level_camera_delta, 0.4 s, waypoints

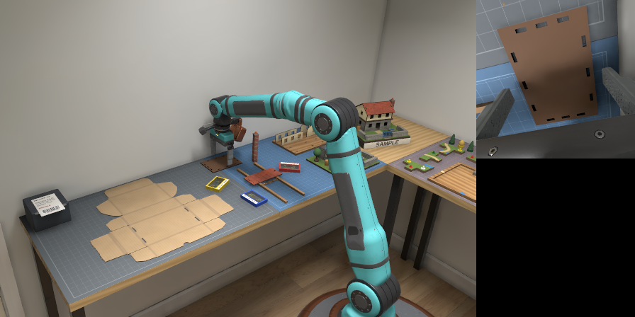R -47 907 1715, 0 100 0, -59 0 80, 110. Base. Camera 942, 1 47 88, 100 -3 0

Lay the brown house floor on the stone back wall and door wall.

R499522500 B500500500
